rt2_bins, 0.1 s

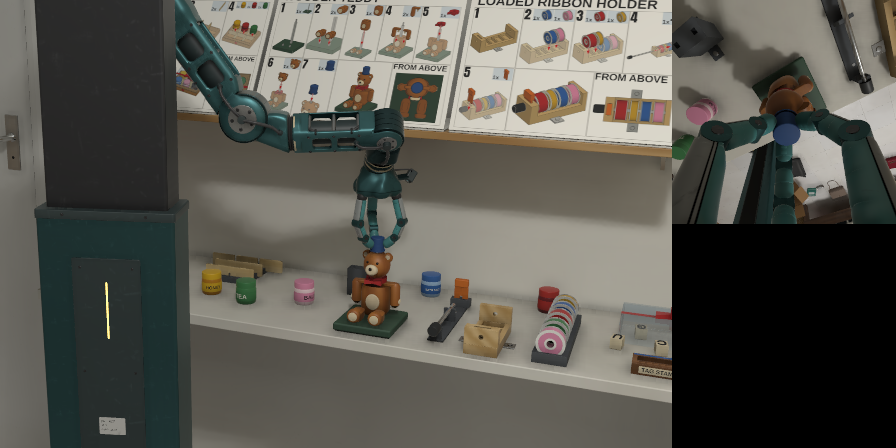R 162 -444 173, 1 -1 -100, -98 -22 0, 21, tips 0 -18 152, 19 11 152, -15 9 152. Base. Camera -1573 -461 641, 97 6 -24, 6 -100 2

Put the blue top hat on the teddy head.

0 129 128 128 128 128 108 244 128 128 128 127 128 128 129 128 128 128 128 128
